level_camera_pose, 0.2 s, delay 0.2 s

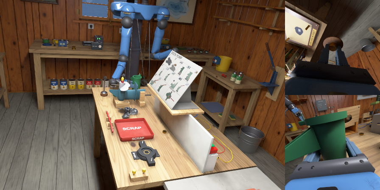R 27 762 1969, 100 0 1, 1 0 -100, 77. L 442 688 2256, 20 94 -27, 80 0 59, 24. Base. Camera 1623, 4 40 91, 99 -11 0
R507691742600500501501500400077 L611672814520594473580500559024 B500500500

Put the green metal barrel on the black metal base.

R506683742600500501501500400067 L611672814520594473580500559000
